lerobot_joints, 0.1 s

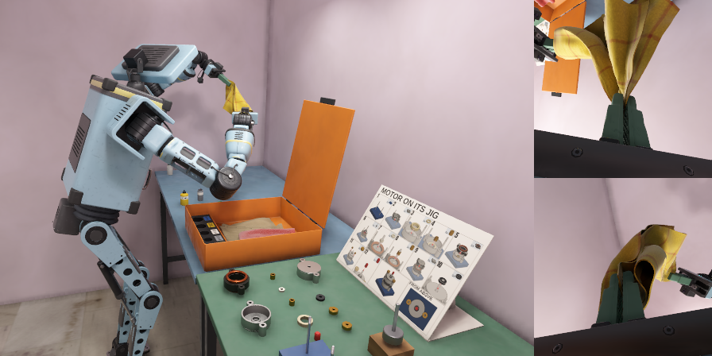R joints 68 30 -32 114 65 -37 -3, 559 -50 439, 56 83 5, -83 56 -2, 3. L joints 129 47 -72 88 110 -67 -6, 571 168 565, 49 -67 -56, 81 59 0, 3. Torso joints 461. Base. Camera -284 -1569 642, 52 81 -28, 85 -53 5
{"right_j1.pos": 67.8, "right_j2.pos": 30.4, "right_j3.pos": -32.3, "right_j4.pos": 113.9, "right_j5.pos": 65.0, "right_j6.pos": -36.9, "right_j7.pos": -2.8, "right_grip.pos": 3, "left_j1.pos": 129.3, "left_j2.pos": 46.9, "left_j3.pos": -72.0, "left_j4.pos": 87.8, "left_j5.pos": 110.4, "left_j6.pos": -66.6, "left_j7.pos": -6.2, "left_grip.pos": 3, "t1.pos": 460.9, "forward.pos": 0.0, "left.pos": 0.0, "turn_left.pos": 0.0}

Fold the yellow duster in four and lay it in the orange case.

{"right_j1.pos": 73.6, "right_j2.pos": 33.3, "right_j3.pos": -33.8, "right_j4.pos": 113.2, "right_j5.pos": 70.9, "right_j6.pos": -45.2, "right_j7.pos": -2.3, "right_grip.pos": 2, "left_j1.pos": 124.5, "left_j2.pos": 48.6, "left_j3.pos": -70.4, "left_j4.pos": 88.5, "left_j5.pos": 113.0, "left_j6.pos": -65.6, "left_j7.pos": -12.5, "left_grip.pos": 0, "t1.pos": 460.9, "forward.pos": -0.1, "left.pos": -0.1, "turn_left.pos": 0.0}
